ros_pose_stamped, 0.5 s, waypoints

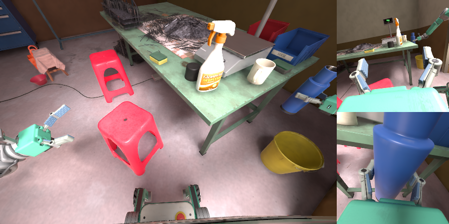R 548 -691 673, 91 36 -21, 37 -93 0, 72. L 360 288 777, 47 -85 22, -88 -48 4, 116. Base. Head -3 51. Camera 118 -6 1096, 63 -3 -78, -5 -100 0
right_pose: {position: {x: 0.5475, y: -0.6914, z: 0.6727}, orientation: {x: -0.764, y: -0.146, z: -0.617, w: 0.121}}
right_gripper: {position: 0.0715}
left_pose: {position: {x: 0.3596, y: 0.2883, z: 0.7773}, orientation: {x: 0.544, y: -0.308, z: 0.665, w: 0.409}}
left_gripper: {position: 0.1160}
base: {forward: 0.0000, left: 0.0000, turn_left: 0.000}
head: {pan: -0.050, tilt: 0.886}

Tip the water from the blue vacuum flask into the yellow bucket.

right_pose: {position: {x: 0.5475, y: -0.6914, z: 0.6277}, orientation: {x: -0.763, y: -0.148, z: -0.617, w: 0.122}}
right_gripper: {position: 0.0619}
left_pose: {position: {x: 0.3596, y: 0.2883, z: 0.7323}, orientation: {x: 0.543, y: -0.308, z: 0.665, w: 0.409}}
base: {forward: 0.0000, left: 0.0001, turn_left: 0.000}
